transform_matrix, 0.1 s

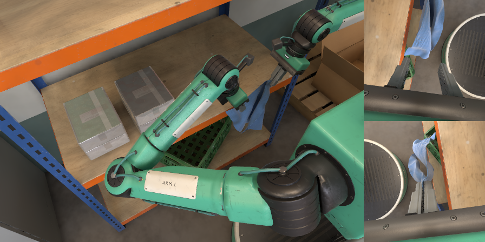R 418 -52 752, 8 38 -92, 100 -2 8, 2. L 414 101 748, 9 -40 -91, -100 -3 -8, 50. Camera 6 480 1412, 54 -23 -81, -49 -87 -7
right matrix: -0.015 0.996 0.083 0.418 0.926 -0.017 0.378 -0.052 0.378 0.082 -0.922 0.752; gripper: 0.002
left matrix: -0.009 -0.996 0.085 0.414 -0.914 -0.027 -0.404 0.101 0.405 -0.081 -0.911 0.748; gripper: 0.050

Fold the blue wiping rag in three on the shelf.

right matrix: -0.016 0.998 0.063 0.414 0.912 -0.011 0.410 -0.047 0.410 0.064 -0.910 0.766; gripper: 0.000
left matrix: 0.027 -0.995 0.091 0.406 -0.879 -0.067 -0.471 0.135 0.475 -0.067 -0.877 0.747
